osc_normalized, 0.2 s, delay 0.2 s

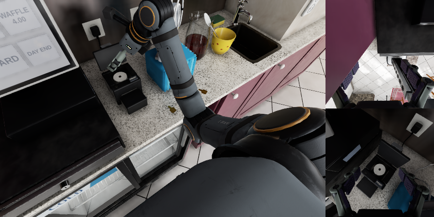R 590 -170 195, 54 35 -77, 60 -80 6, 99. L 407 335 260, 1 1 -100, -1 -100 -1, 106. Camera 131 -39 565, 45 -31 -83, -56 -83 1

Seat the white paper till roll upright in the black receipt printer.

[-0.001, 0.000, 0.004, 0.000, 0.000, 0.000, -1.00, 0.000, 0.000, 0.000, 0.000, 0.000, 0.000, -1.00]
